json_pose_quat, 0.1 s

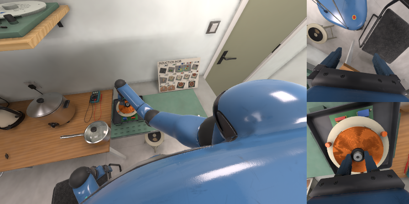R 623 -54 904, 0 0 -100, 29 96 0, 40. L 221 248 861, 0 0 -100, -20 98 0, 94. Base. Camera 94 -32 1620, 51 -26 -82, -45 -89 0
{"right": {"position": [0.623, -0.054, 0.904], "rotation": [0.000, 0.146, 0.989, 0.002], "gripper": 0.040}, "left": {"position": [0.221, 0.248, 0.861], "rotation": [0.001, 0.100, -0.995, 0.001], "gripper": 0.094}, "base": [0.000, 0.000, 0.000]}

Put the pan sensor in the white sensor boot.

{"right": {"position": [0.624, -0.054, 0.910]}}
